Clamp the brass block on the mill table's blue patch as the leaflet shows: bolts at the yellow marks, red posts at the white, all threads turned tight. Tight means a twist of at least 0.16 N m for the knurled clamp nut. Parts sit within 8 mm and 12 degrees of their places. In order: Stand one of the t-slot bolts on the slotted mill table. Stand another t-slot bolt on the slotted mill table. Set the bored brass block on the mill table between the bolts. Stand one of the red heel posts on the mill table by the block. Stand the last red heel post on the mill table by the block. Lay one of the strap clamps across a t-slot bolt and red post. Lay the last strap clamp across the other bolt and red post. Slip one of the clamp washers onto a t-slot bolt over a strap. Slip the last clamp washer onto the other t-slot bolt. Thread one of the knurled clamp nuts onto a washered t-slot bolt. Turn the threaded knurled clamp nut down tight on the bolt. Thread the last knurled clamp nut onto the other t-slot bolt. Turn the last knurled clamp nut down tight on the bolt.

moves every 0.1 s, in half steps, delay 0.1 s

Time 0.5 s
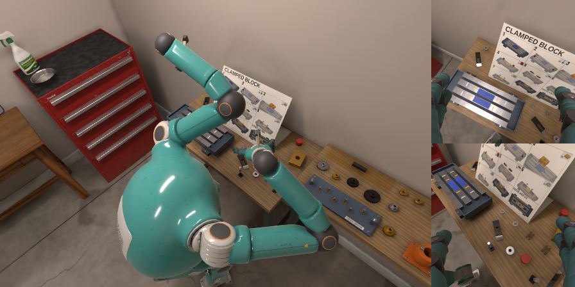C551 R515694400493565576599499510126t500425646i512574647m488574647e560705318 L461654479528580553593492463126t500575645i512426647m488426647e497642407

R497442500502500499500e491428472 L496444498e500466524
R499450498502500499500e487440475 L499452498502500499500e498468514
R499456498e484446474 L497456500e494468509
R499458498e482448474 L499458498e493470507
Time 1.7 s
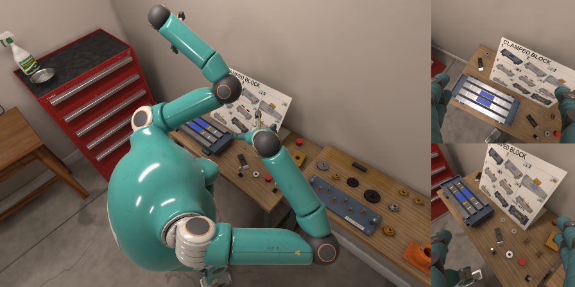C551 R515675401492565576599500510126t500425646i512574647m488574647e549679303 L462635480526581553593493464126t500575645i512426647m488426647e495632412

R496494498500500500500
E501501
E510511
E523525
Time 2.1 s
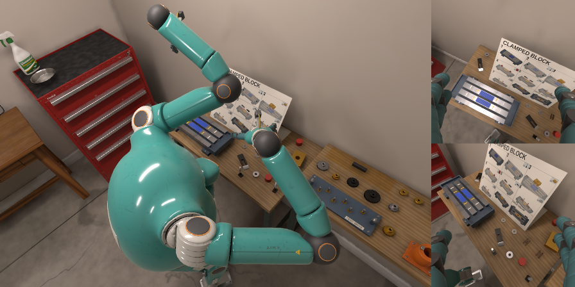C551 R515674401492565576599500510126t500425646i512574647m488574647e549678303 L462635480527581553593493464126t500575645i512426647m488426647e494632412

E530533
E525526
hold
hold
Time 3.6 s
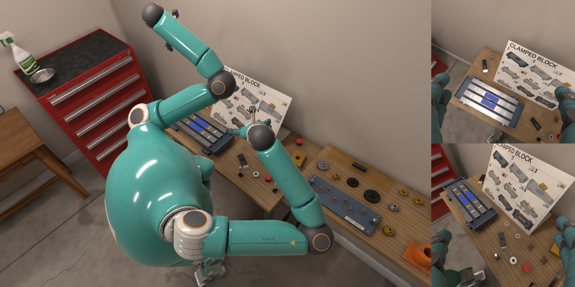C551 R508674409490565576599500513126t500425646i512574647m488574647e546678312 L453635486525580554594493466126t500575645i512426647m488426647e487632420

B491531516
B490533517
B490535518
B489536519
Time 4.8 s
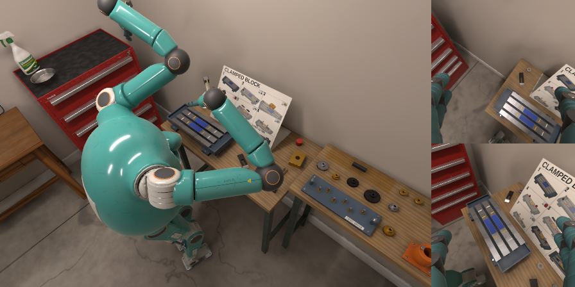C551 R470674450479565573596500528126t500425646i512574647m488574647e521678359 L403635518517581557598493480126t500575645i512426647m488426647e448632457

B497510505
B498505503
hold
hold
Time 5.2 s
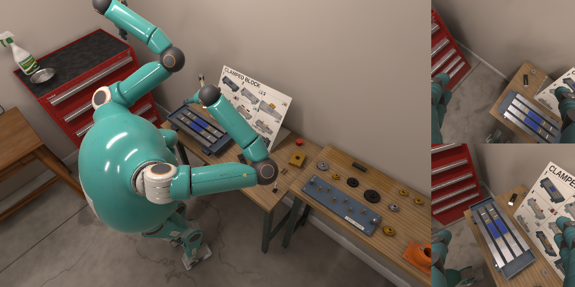C551 R467674452478565573596500529126t500425646i512574647m488574647e519678362 L400635520517581557598493481126t500575645i512426647m488426647e445632459

hold
hold
hold
hold
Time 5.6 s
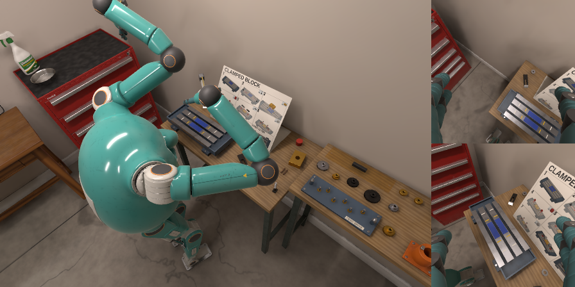C551 R467674452478565573596500529126t500425646i512574647m488574647e519678362 L400635520517581557598493481126t500575645i512426647m488426647e445632459

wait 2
E495500
E477500
E452500
E433500
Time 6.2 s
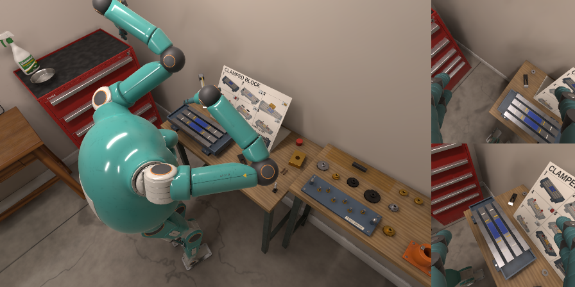C551 R467674452478565573596500529126t500425646i512574647m488574647e519678362 L400635520517581557598493481126t500575645i512426647m488426647e445632459

E434500
E455500
hold
hold
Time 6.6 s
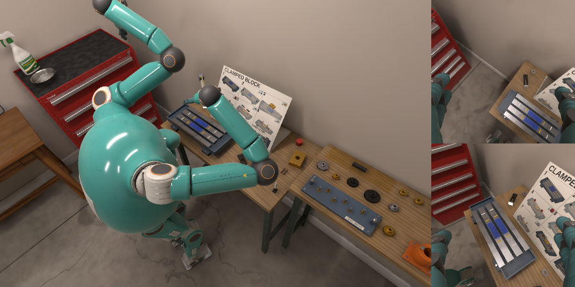C551 R467674452478565573596500529126t500425646i512574647m488574647e519678362 L400635520517581557598493481126t500575645i512426647m488426647e445632459

hold
hold
hold
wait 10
R505488494498498497500t500505500i500495500m500495500
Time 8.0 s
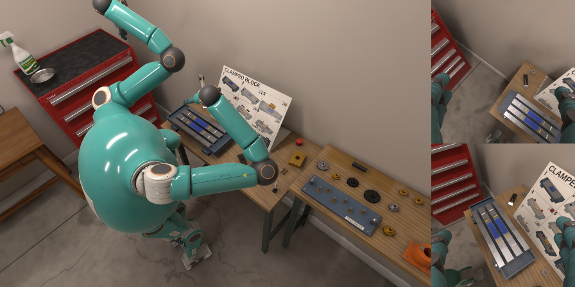C551 R467674452478565573596500529126t500425646i512574647m488574647e519678362 L400635520517581557598493481126t500575645i512426647m488426647e445632459

R515480487491496491500t500512500i500488500m500488500
R536498467486492488500t500511500i500489500m500489500
R553524450481490484500t500510499i500490499m500490499
R563546440481490484500t500507499i500490499m500490499
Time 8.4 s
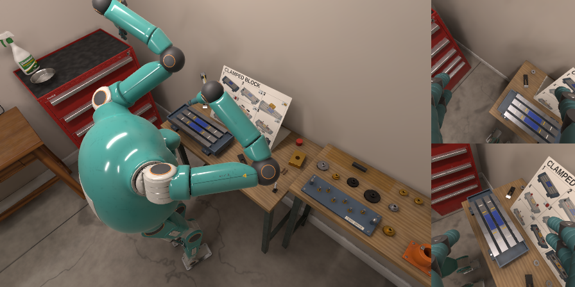C551 R474674445480573566594495534106t500438646i512561647m488561647e520675357 L400635520517581557598493481126t500575645i512426647m488426647e445632459

R565558439481488484500t500506500i500489500m500489500
R563564440482488486500t500506500i500488500m500488500
R562562442482488486500t500506500i500487500m500487500
R562564442480488485500t500507500i500488500m500488500
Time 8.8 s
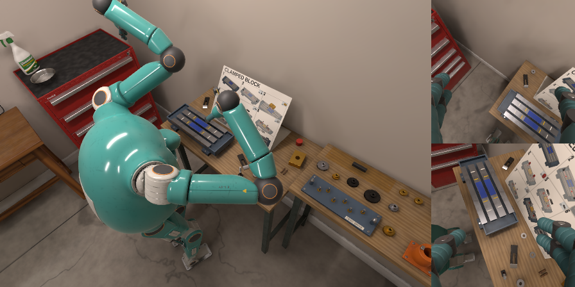C551 R488688432484583554590489543084t500446645i512546647m488546647e520679342 L400635520517581557598493481126t500575645i512426647m488426647e445632459

R564564442480488485500t500508500i500488500m500488500
R566562444478486486500t500509500i500488500m500488500
R566562444477484485500t500509500i500488500m500488500
R566562444477484485500t500509500i500488500m500488500
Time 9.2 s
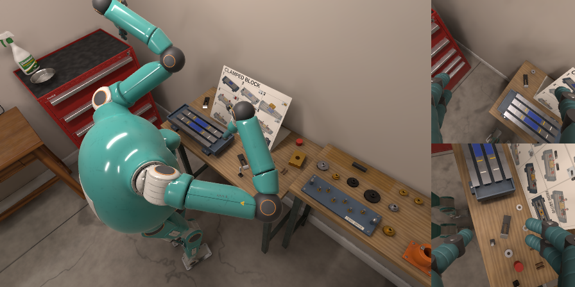C551 R502701419488591539583488554060t500455646i512532647m488532647e517681330 L400635520517580557598493481126t500575645i512426647m488426647e445632459

R567560443478484486500t500511500i500489500m500489500
R567560443476486487500t500512500i500495500m500495500
R567560443477486489500t500512500i500496500m500496500
R570558443480486489500t500512500
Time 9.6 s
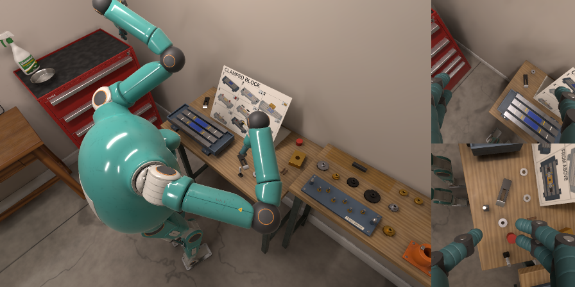C551 R516714406493597522575491565037t500469646i512523647m488523647e515681323 L400635520517580557598493481126t500575645i512426647m488426647e445632459

R570560443481486491500t500503499i500495499m500495499
R568562444481488491500t500513495i500487496m500487496
R565566447481488491500t500504499i500498499m500498499
R556568455484488492500t500513497i500493498m500493498
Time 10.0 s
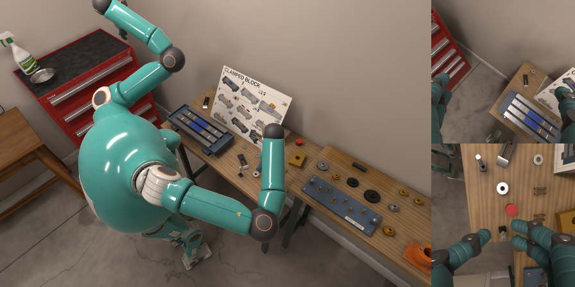C551 R531728394497600508568496573017t500480643i512514644m488514644e513683319 L400635520517580557598493481126t500575645i512426647m488426647e445632459

R543570464485490493500t500498502i500507502m500507502
R525556480489492495500t500496502i500506502m500506502
R511538492493496497500
R503518498
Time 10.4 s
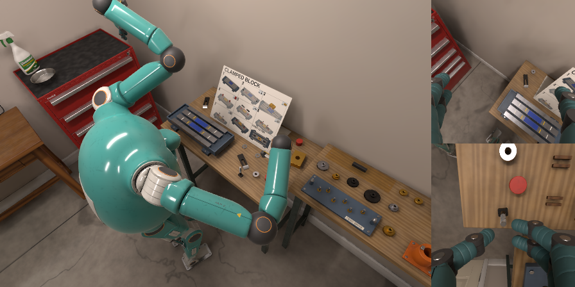C551 R537740389500600500564500577024t500479645i512520646m488520646e512686319 L400635520517581557598493481126t500575645i512426647m488426647e445632459

hold
hold
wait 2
R494512499500496500500
R490526497500492500500
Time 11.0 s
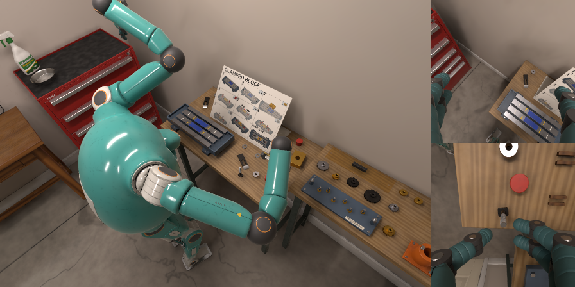C551 R537741389500600500564500577026t500478645i512521646m488521646e512687319 L400635520517580557598493481126t500575645i512426647m488426647e445632459

R493540497502492499500
R497548500502496499500
R499548498
R499540498
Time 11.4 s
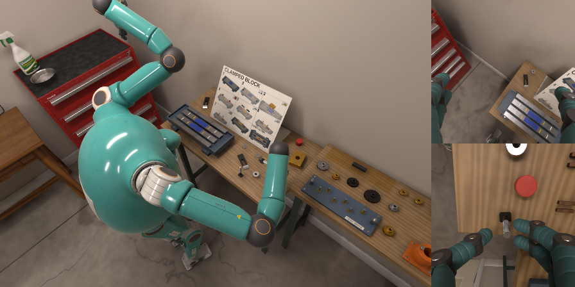C551 R536750388500600500560500580026t500478645i512521646m488521646e511691318 L400635520517581557598493481126t500575645i512426647m488426647e445632459

R500530500
R500520500
R500510500
hold
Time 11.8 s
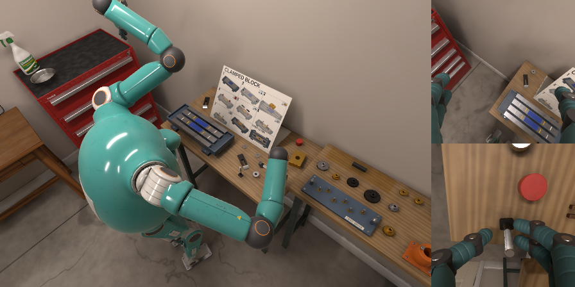C551 R536755388500600500560500580026t500478645i512521646m488521646e510693318 L400635520517580557598493481126t500575645i512426647m488426647e445632459

hold
Rt500503500i500496500m500496500
Rt500504500i500495500m500495500
Rt500504500i500495500m500495500
Rt500504500i500495500m500495500
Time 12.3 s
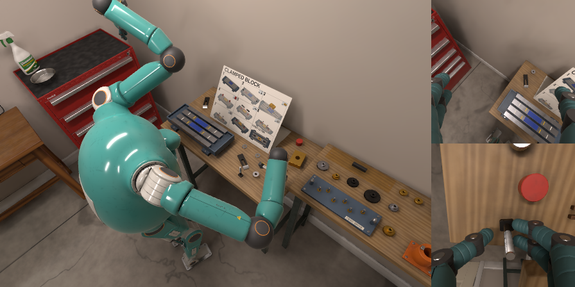C551 R536756388500600500560500580020t500481645i512517647m488517647e510693318 L400635520517580557598493481126t500575645i512426647m488426647e445632459

Rt500504500i500495500m500495500
Rt500504500i500495500m500495500
Rt500504500i500495500m500495500
Rt500504500i500495500m500495500
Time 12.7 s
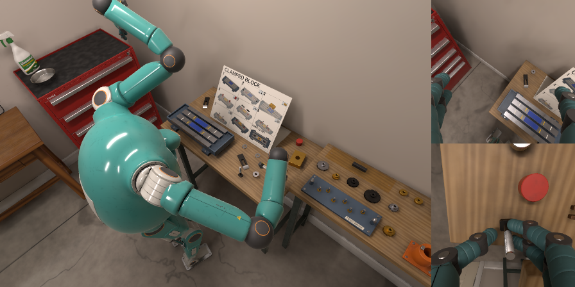C551 R536755388500600500560500580010t500485645i512512647m488512647e510693318 L400635520517581557598493481126t500575645i512426647m488426647e445632459

Rt500504500i500495500m500495500
Rt500504500i500495500m500495500
Rt500504501i500496500m500495500
Rt500504501i500497500
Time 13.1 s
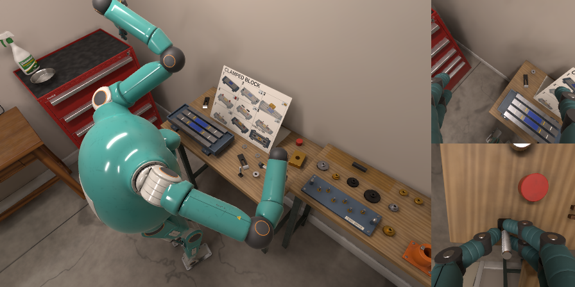C551 R536755388500600500560500580000t500490645i512507647m488507647e510693318 L400635520517581557598493481126t500575645i512426647m488426647e445632459

Rt500510495i500491496m500491496
Rt500521486i500482490m500483490
Rt500528479i500476485m500477485
Rt500524482i500481487m500480487
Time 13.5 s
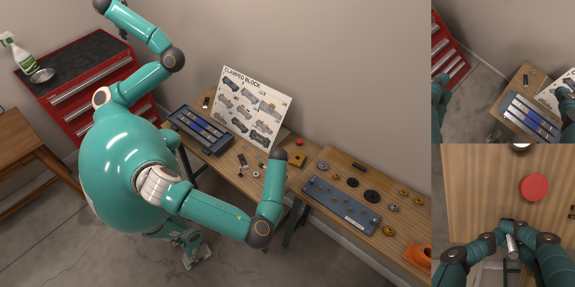C551 R536755388500600500560500580000t500497642i512500644m488501644e510693318 L400635520517581557598493481126t500575645i512426647m488426647e445632459

Rt500523484i500481488m500480488
Ri500482489
hold
R500496500500498500500
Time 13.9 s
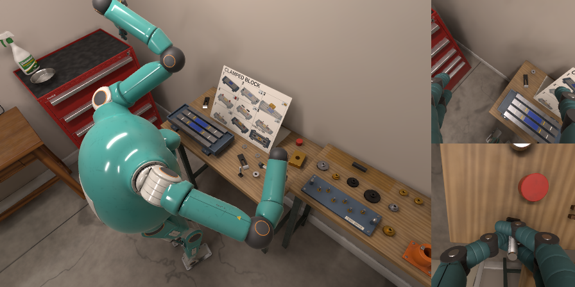C551 R536756388500600500560500580000t500499641i512498643m488499643e510693318 L400635520517580557598493481126t500575645i512426647m488426647e445632459

R500484500500496500500
R500468503500492500500t500522485
R493448510500482500500
R484434519500472500500
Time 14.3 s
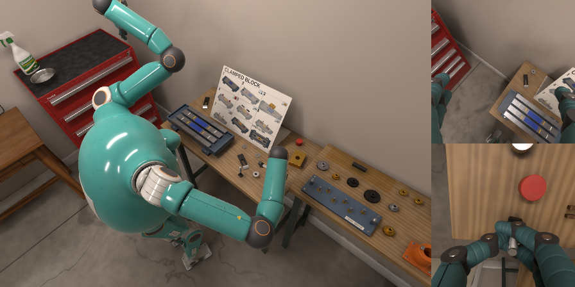C551 R536751388500600500556500583000t500500641i512498643m488499643e511690318 L400635520517580557598493481126t500575645i512426647m488426647e445632459

R475440530500464500500
R467456540498462501500
R459472549498462501500
R453484555500464500500
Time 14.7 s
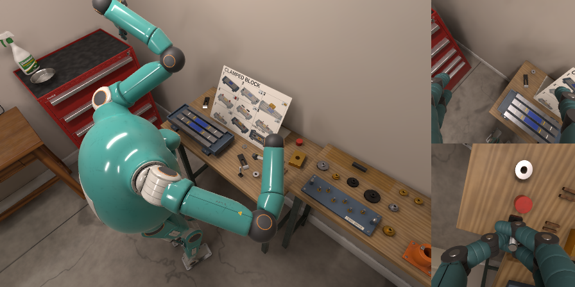C551 R530739395500600500533500594000t500500641i512498643m488498643e514688324 L400635520517580557598493481126t500575645i512426647m488426647e445632459

R450492560500464500500
R447496564500464500500
R447498564500464500500
R445498564500464500500
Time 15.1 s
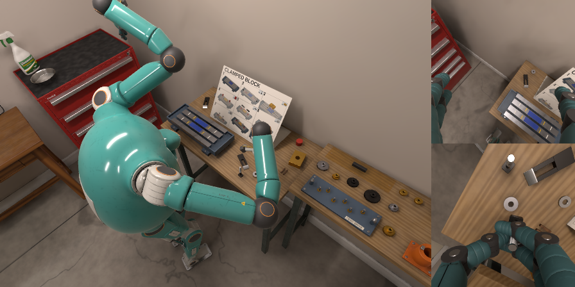C551 R519738409500600500507500600000t500500641i512498643m488498643e517691337 L400635520517580557598493481126t500575645i512426647m488426647e445632459

R443498565500462500500
R443496568501462502500e508484570
R442494570501464502500e507478576
R440490572500464500500
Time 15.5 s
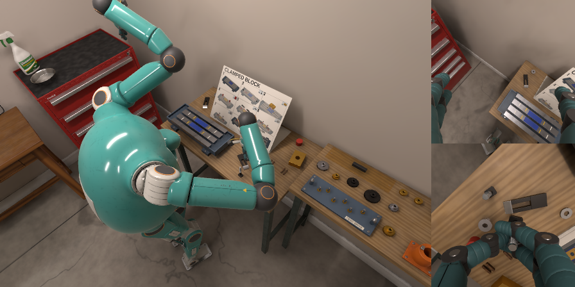C551 R507737423500600500479500598000t500500641i512498643m488498643e518689352 L400635520517580557598493481126t500575645i512426647m488426647e445632459

R437490574500464500500
R438484576500464500500
R437486574500462500500e488470587
R439492573500462500500e485466582
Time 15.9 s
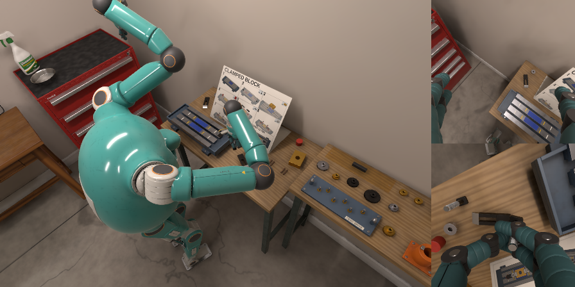C551 R493735439500600500453500588000t500500641i512498643m488498643e516687372 L400635520517580557598493481126t500575645i512426647m488426647e445632459

R447504564502464499500e478486572
R455518554501466502500e476506559
R471526535501476502500
R487526516502486499500
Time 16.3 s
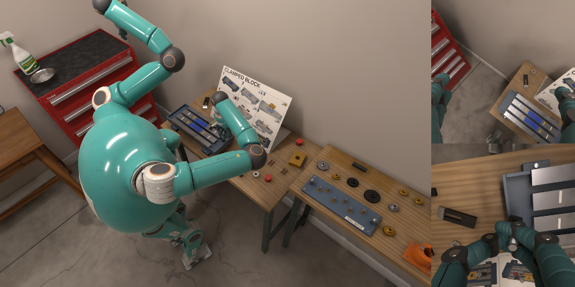C551 R483737452499600500432500573000t500500641i512498643m488498643e511686384 L400635520517581557598493481126t500575645i512426647m488426647e445632459

R498516504502494499500
R500506500
hold
hold
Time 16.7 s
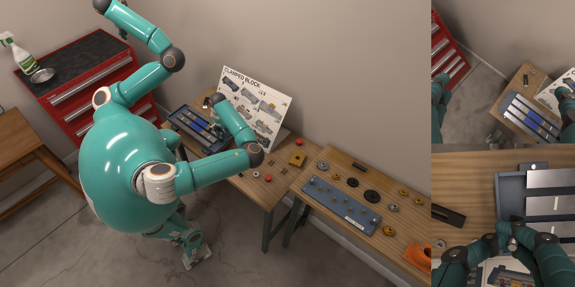C551 R482740453500600500429500570000t500500641i512498643m488498643e511687385 L400635520517580557598493481126t500575645i512426647m488426647e445632459

hold
hold
hold
R498500501498492497500
R497500502494484492500
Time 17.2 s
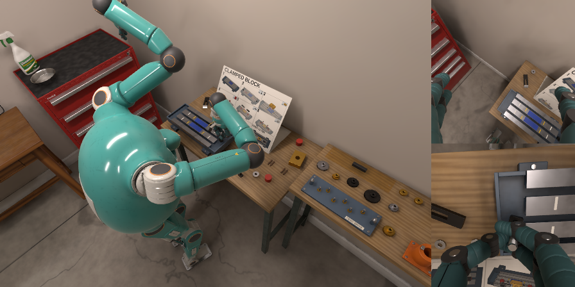C551 R482740453500600500429500570000t500500641i512498643m488498643e511687385 L400635520517580557598493481126t500575645i512426647m488426647e445632459

R495498503491476487500
R493500505488474486500
R493502505488476486500
R495504503490480490500
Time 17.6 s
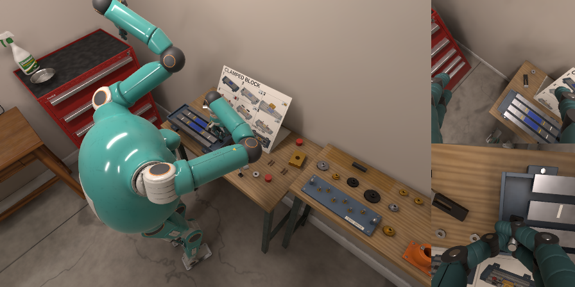C551 R481740454509599494418511556000t500500641i512498643m488498643e508684391 L400635520517580557598493481126t500575645i512426647m488426647e445632459

R497506502495488493500
R497510502
R498508501
hold
